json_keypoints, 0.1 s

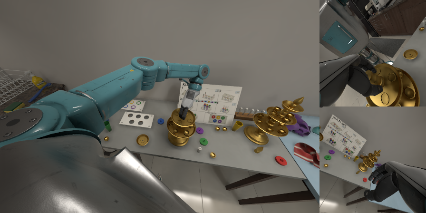R 409 -353 417, 1 0 -100, 98 20 1, 30, tips 15 25 124, 24 70 125, 6 70 125. L 470 186 257, 0 0 -100, 97 26 0, 39, tips 15 -19 125, 24 -73 125, 7 -74 125. Base. Head 39 46. Camera 90 50 699, 55 44 -72, 63 -78 0
{"right": {"points": [408.1, -353.7, 537.2, 384.3, -358.1, 417.0, 433.4, -348.1, 417.4], "thumb": [15.0, 24.7, 124.4], "index": [23.7, 69.7, 125.4], "middle": [6.1, 69.9, 124.9]}, "left": {"points": [470.3, 185.7, 377.0, 498.7, 193.4, 257.0, 441.6, 178.2, 257.0], "thumb": [15.3, -19.5, 124.7], "index": [23.6, -73.4, 125.3], "middle": [6.6, -73.7, 125.3]}, "base": [0.0, 0.0, 0.000], "head": [0.675, 0.797]}

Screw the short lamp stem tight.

{"right": {"points": [408.3, -353.6, 537.3, 384.5, -358.1, 417.1, 433.7, -348.0, 417.5], "thumb": [14.8, 25.5, 123.8], "index": [23.7, 69.9, 125.1], "middle": [6.2, 69.7, 124.9]}, "left": {"points": [470.3, 185.7, 376.5, 498.0, 196.0, 256.5, 442.3, 175.5, 256.5], "thumb": [15.4, -19.6, 124.8], "index": [23.6, -73.5, 125.2], "middle": [6.6, -73.7, 125.2]}, "base": [0.0, 0.1, 0.000], "head": [0.674, 0.797]}
